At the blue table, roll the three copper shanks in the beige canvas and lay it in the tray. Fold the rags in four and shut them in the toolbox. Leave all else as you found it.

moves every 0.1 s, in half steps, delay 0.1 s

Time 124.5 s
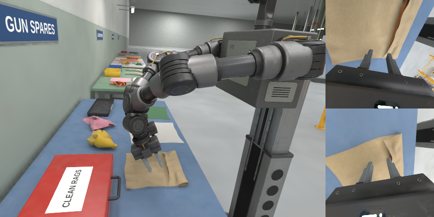C518 R491625464534594505593466512039e492525506 L496625427534594505593466512040e510520392

R438508490495500534500 L438508490495500534500
R438516490495500534500 L439516489495500531500
R439530489495500531500 L437530487496500530500
R440542490496500527500 L440542490498500528500
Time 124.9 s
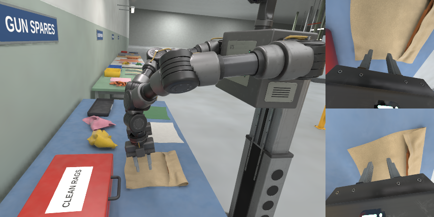C518 R478627462512599502598488513039e491524507 L483628425512599502598487513040e510520390

R450542491496500521500 L450542491498500523500
R464532494498500517500 L464532494498500517500
R483516498 L480518498
hold
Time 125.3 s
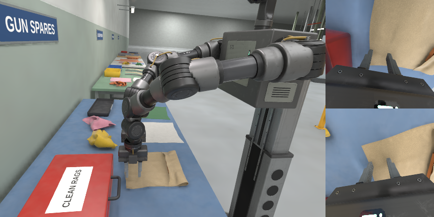C518 R471634461500600500599500513039e493528505 L476634423501600500599499513040e511525392

R500500500
hold
hold
R500502500 L501502499
R499506499 L501504499
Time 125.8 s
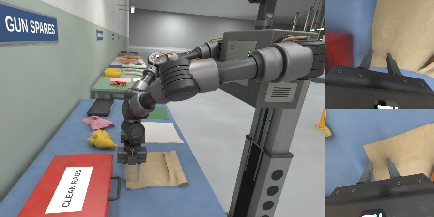C518 R471634461500600500599500513039e493528505 L476635423501600500599499513040e511525392

R497510500 L503508500499500501500
R497514500 L501510501
R497512500 L501510501
R499508499 L500508500
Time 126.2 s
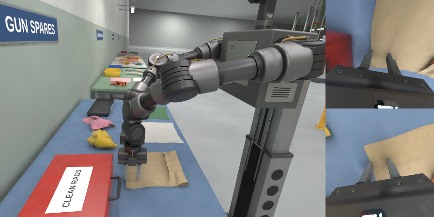C518 R470636461500600500599500513039e494530504 L476636423500600500599500513040e511527392

R499504499
hold
hold
hold
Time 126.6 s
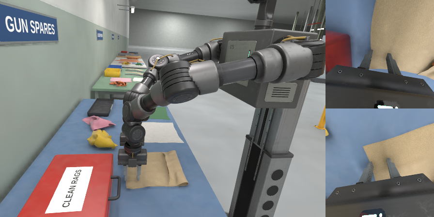C518 R470637461500600500599500513039e494531504 L476637423500600500599500513040e511527393

L500502500
R500504500 L500504500
L500506500
R500504500500500500493 L500508500500498500493
hold
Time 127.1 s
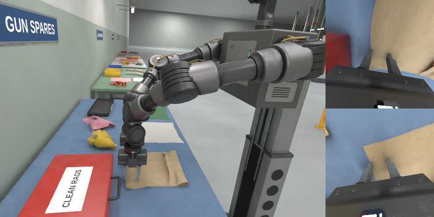C518 R470637461500600500599500513039e494531504 L476637423500600500599500513040e512527393

R500506500 L500506500500500500500
hold
R500506500500500500496 L501506499500500500496
hold
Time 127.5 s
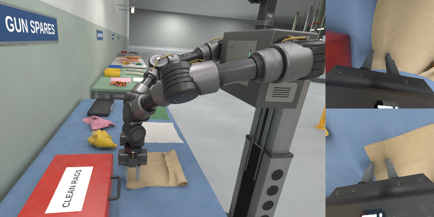C518 R470637461499600500599501513029e494531504 L476637424499600500599501514029e512527393

R500506500499500499494 L500506500500500500494
hold
R500506500501500499495 L499506499501500499495
hold
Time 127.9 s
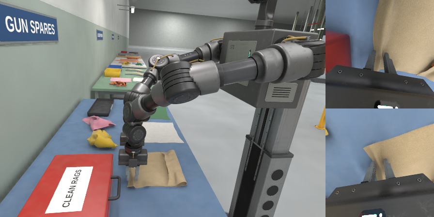C518 R470637461500600499599501513018e494531504 L476637424499600500599501514019e512527392

R500506500501500499495 L499506499500500500494
hold
R501506501500500500496 L501504499499500499496
L501506499
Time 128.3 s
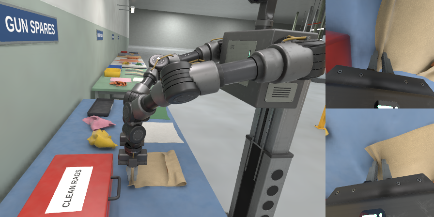C518 R470637461500600500599500513010e494531503 L476637424499600500599501514010e512527393

R500506500500500500497 L499506499500500500497
L499506499500500500500
hold
hold
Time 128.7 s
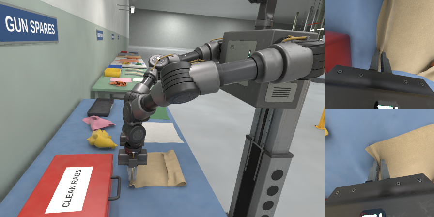C518 R470637461499600500599501513008e494531504 L476637424499600500599501514008e512528393

hold
hold
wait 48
R504496501 L501496499
R509484503 L504484498
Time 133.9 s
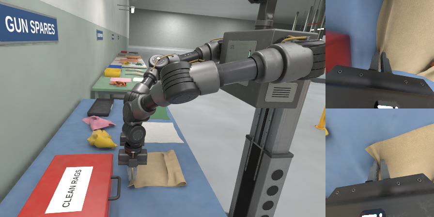C518 R470637461499600500599501513008e494531504 L476637424499600500599501514008e512527392

R511466503500500497500 L506466500
R517454502499500499500 L510452501500502500500
R521448504497500500500 L516446504501502501500
R521446504496500504500 L520446502502502504500
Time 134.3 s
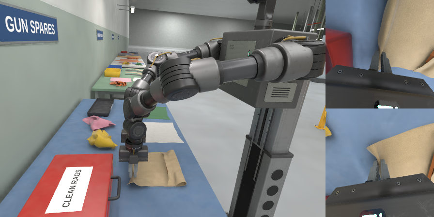C518 R473630461500600500599500513008e491525509 L477630424499600500599501513008e511521388

R518448504496500504500 L520448502503500506500
R521450504496500504500 L523450502503500506500
R526454502496500504500 L527454504504500504500
R530456504496500504500e491466527 L530456504503500506500e504462473
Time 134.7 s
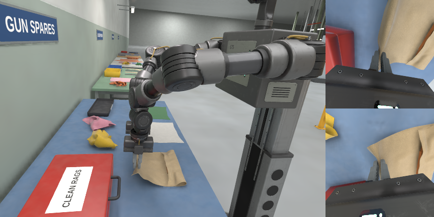C518 R477620462497600496599504513008e489518516 L482620424496600502599504513008e511514380

R534456505496500504500e492466523 L534458505503500506500
R536458506496500504500 L537458505503500506500
R540460508496498504500 L541460503
R541464506 L543464505502500504500
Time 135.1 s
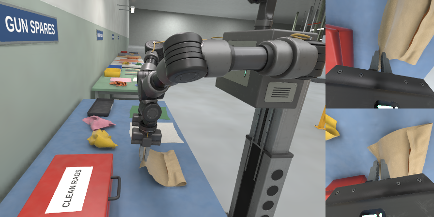C518 R484611463493600493599508513008e487512521 L489611425492600504599508513008e513507375

R544470506497500503500 L543470505503502506500
R545474507496500504500 L545474505503502506500
R548478507496500504500 L548478505504500504500
R548480507496500504500 L550480506503500506500
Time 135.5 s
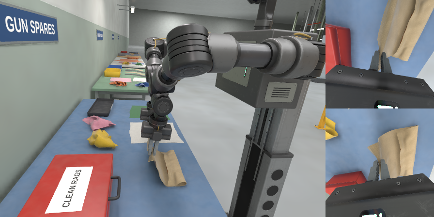C518 R493605464490599490598511513008e487509523 L498605426488599506599511513008e514504371

R551482507496500504500 L552482506503500506500
R554486507496500504500e498492496 L554484507502502504500e499490501
R555490509496498504500e500492489 L554490507502500504500e499490504
R555494509496498504500 L554494507503500506500
